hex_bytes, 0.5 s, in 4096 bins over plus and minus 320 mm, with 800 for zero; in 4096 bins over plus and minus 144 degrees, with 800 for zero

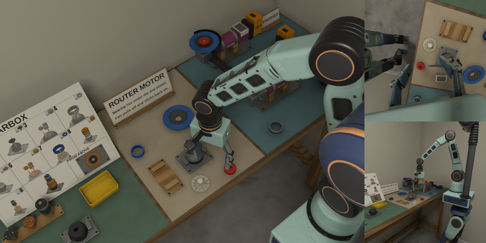R -6 991 603, 0 100 0, -90 0 44, 88. Base. Camera 1118, -8 80 60, 100 10 0

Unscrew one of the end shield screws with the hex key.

68693E7FB7FD7FC8B35C7800800800
